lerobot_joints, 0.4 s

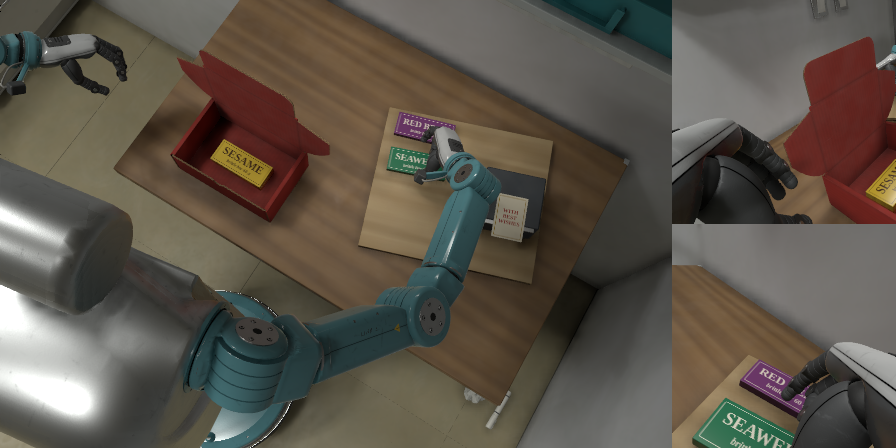R joints 41 39 -34 55 85 -49 -19, 564 -335 65, -7 39 -92, 98 19 0, 45, tips 15 5 125, 16 88 125, 6 44 74. L joints 7 40 6 113 78 -73 -7, 420 253 212, -5 -47 -88, -87 46 -20, 26, tips 15 -26 124, 21 -67 125, 4 -67 125. Torso joints 406. Base. Camera 34 -368 1328, 25 11 -96, 38 -92 0
{"right_j1.pos": 40.6, "right_j2.pos": 39.4, "right_j3.pos": -34.3, "right_j4.pos": 54.8, "right_j5.pos": 84.9, "right_j6.pos": -49.1, "right_j7.pos": -19.3, "right_grip.pos": 47, "right_thumb_x.pos": 15.0, "right_thumb_y.pos": 5.4, "right_thumb_z.pos": 124.6, "right_index_x.pos": 15.5, "right_index_y.pos": 87.8, "right_index_z.pos": 125.5, "right_middle_x.pos": 6.4, "right_middle_y.pos": 43.5, "right_middle_z.pos": 74.3, "left_j1.pos": 7.5, "left_j2.pos": 39.7, "left_j3.pos": 5.8, "left_j4.pos": 113.0, "left_j5.pos": 78.5, "left_j6.pos": -72.7, "left_j7.pos": -7.3, "left_grip.pos": 27, "left_thumb_x.pos": 15.2, "left_thumb_y.pos": -26.4, "left_thumb_z.pos": 124.3, "left_index_x.pos": 21.1, "left_index_y.pos": -67.3, "left_index_z.pos": 125.4, "left_middle_x.pos": 4.2, "left_middle_y.pos": -67.3, "left_middle_z.pos": 125.1, "t1.pos": 405.7, "forward.pos": 0.0, "left.pos": 0.0, "turn_left.pos": 0.0}

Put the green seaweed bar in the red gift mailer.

{"right_j1.pos": 40.7, "right_j2.pos": 35.0, "right_j3.pos": -33.1, "right_j4.pos": 46.2, "right_j5.pos": 86.7, "right_j6.pos": -47.2, "right_j7.pos": -27.4, "right_grip.pos": 35, "right_thumb_x.pos": 15.0, "right_thumb_y.pos": 15.4, "right_thumb_z.pos": 124.6, "right_index_x.pos": 14.5, "right_index_y.pos": 76.8, "right_index_z.pos": 125.5, "right_middle_x.pos": 6.4, "right_middle_y.pos": 43.5, "right_middle_z.pos": 73.6, "left_j1.pos": 7.5, "left_j2.pos": 39.7, "left_j3.pos": 5.8, "left_j4.pos": 113.0, "left_j5.pos": 78.5, "left_j6.pos": -72.7, "left_j7.pos": -7.3, "left_grip.pos": 27, "left_thumb_x.pos": 15.3, "left_thumb_y.pos": -25.9, "left_thumb_z.pos": 124.4, "left_index_x.pos": 21.0, "left_index_y.pos": -67.3, "left_index_z.pos": 125.4, "left_middle_x.pos": 4.2, "left_middle_y.pos": -66.7, "left_middle_z.pos": 125.4, "t1.pos": 405.7, "forward.pos": -0.2, "left.pos": -0.1, "turn_left.pos": 0.0}
